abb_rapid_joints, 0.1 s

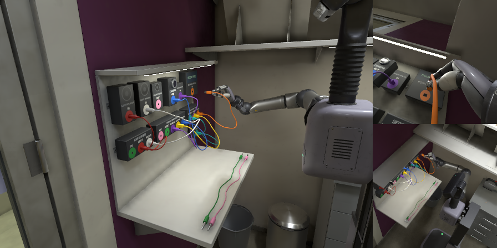R joints 107 87 59 88 64 -59 -135, 538 -362 346, 80 60 1, 8 -12 99, 0, tips 12 32 106, 14 45 106, 5 37 55, -8 36 48. Torso joints 799. Base. Camera 168 723 534, 42 -86 -30, -90 -43 -4
MoveAbsJ [107.2,86.7,58.6,87.6,63.5,-58.6,-134.7], vmax, fine, tool0;
g_MoveTo 0.0;
Set_thumb [11.8,31.9,105.7];
Set_index [13.6,45.5,106.1];
Set_middle [5.3,36.9,54.6];
Set_ring [-8.3,36.0,48.1];
Set_torso [799.0];
Set_base [0.0,0.0,0.0];

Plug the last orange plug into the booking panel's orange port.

MoveAbsJ [104.2,77.1,57.7,79.4,71.8,-66.3,-135.0], vmax, fine, tool0;
g_MoveTo 0.6;
Set_thumb [13.4,43.4,102.4];
Set_index [15.5,33.8,102.2];
Set_middle [5.2,36.9,54.5];
Set_ring [-8.3,36.0,48.0];
